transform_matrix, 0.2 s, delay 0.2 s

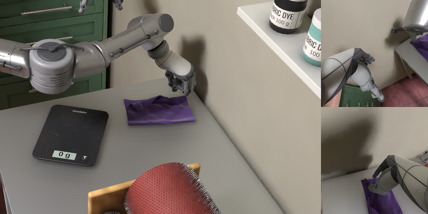R 819 -406 48, 14 3 -99, 60 -80 6, 12, tips 15 31 134, 16 70 136, 7 47 80, -11 44 71. L 665 -133 204, 0 0 -100, -100 0 0, 104, tips 9 10 133, 25 -112 135, 6 -113 135, -11 -113 131. Camera 122 -1441 1047, 39 65 -65, 89 -45 9
right matrix: 0.786 0.602 0.139 0.819 0.605 -0.796 0.026 -0.406 0.126 0.064 -0.990 0.048; gripper: 0.012; thumb: 0.015 0.031 0.134; index: 0.016 0.070 0.136; middle: 0.007 0.047 0.080; ring: -0.011 0.044 0.071
left matrix: 0.001 -1.000 -0.003 0.665 -1.000 -0.001 0.002 -0.133 -0.002 0.003 -1.000 0.204; gripper: 0.104; thumb: 0.009 0.010 0.133; index: 0.025 -0.112 0.135; middle: 0.006 -0.113 0.135; ring: -0.011 -0.113 0.131

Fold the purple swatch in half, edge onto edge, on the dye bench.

right matrix: 0.597 0.798 0.077 0.760 0.800 -0.600 0.020 -0.401 0.062 0.050 -0.997 0.061; gripper: 0.011; ring: -0.011 0.044 0.072
left matrix: 0.001 -1.000 -0.001 0.665 -1.000 -0.001 0.002 -0.133 -0.002 0.001 -1.000 0.205
